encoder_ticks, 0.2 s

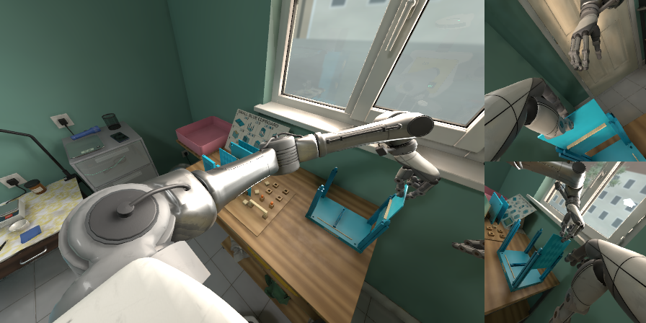R joints 10 65 -17 136 46 -44 24, 561 -266 261, 34 25 -91, 74 52 42, 104, tips 9 -10 133, 25 112 135, 6 113 135, -11 113 131. L joints 75 16 -43 65 89 -75 -38, 714 -112 286, 0 -10 -100, 5 99 -10, 0, tips 18 -45 134, 18 -58 135, 7 -49 67, -11 -47 60. Torso joints 751. Base. Head 42 39. Camera 120 54 701, 58 51 -64, 66 -75 0
2157,2785,1856,3594,2574,1547,2321,104,9,-10,133,25,112,135,6,113,135,-11,113,131,2906,2227,1558,2784,3064,1195,1611,0,18,-45,134,18,-58,135,7,-49,67,-11,-47,60,751,0,0,2048,2522,2496

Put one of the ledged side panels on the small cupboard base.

2157,2786,1857,3595,2574,1547,2322,104,9,-10,133,25,112,135,7,113,135,-11,113,131,2868,2214,1537,2769,3049,1230,1577,0,17,-65,126,22,-37,125,7,-49,68,-11,-47,60,751,0,0,2048,2522,2496
